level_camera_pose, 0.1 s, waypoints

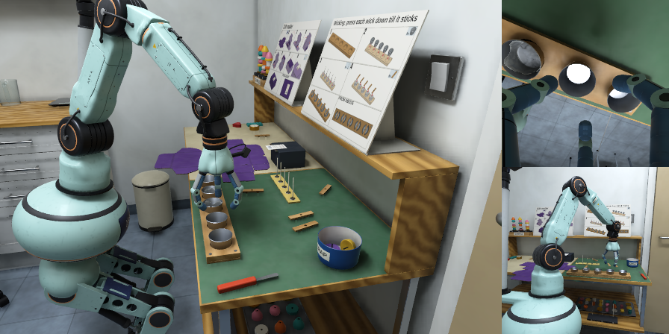R -89 405 768, 0 100 0, 9 0 -100, 70, tips 0 -43 146, 37 21 147, -37 21 146. Base. Camera 503, 0 38 93, 100 1 0
R478601442500600500509500400070t500500500i500500500m500500500 B500500500

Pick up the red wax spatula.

R482601427501600499583499445072t500499500i501500500
